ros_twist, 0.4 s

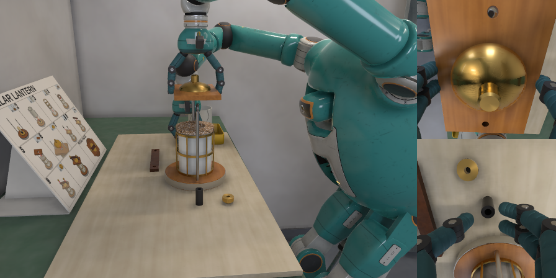R 501 -155 75, -1 0 -100, -100 -1 1, 28, tips 0 -23 146, 12 22 147, -12 22 147. L 484 -4 266, 0 0 -100, 100 0 0, 106, tips 0 64 146, 12 -59 147, -12 -59 147. Base. Camera 549 830 403, -11 -94 -31, -99 11 1

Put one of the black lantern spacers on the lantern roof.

right_twist: {linear: {x: 0.001, y: 0.000, z: -0.076}, angular: {x: 0.00, y: 0.00, z: 0.00}}
right_gripper: {position: 0.028}
right_thumb: {thumb_x: 0.000, thumb_y: 0.000, thumb_z: 0.000}
right_index: {index_x: 0.000, index_y: 0.000, index_z: 0.000}
right_middle: {middle_x: 0.000, middle_y: 0.000, middle_z: 0.000}
left_twist: {linear: {x: -0.002, y: 0.000, z: -0.028}, angular: {x: 0.00, y: 0.00, z: 0.00}}
left_gripper: {position: 0.092}
left_thumb: {thumb_x: 0.000, thumb_y: 0.000, thumb_z: 0.000}
left_index: {index_x: 0.000, index_y: 0.000, index_z: 0.000}
left_middle: {middle_x: 0.000, middle_y: 0.000, middle_z: 0.000}
cmd_vel: {linear: {x: 0.000, y: 0.000}, angular: {z: 0.000}}
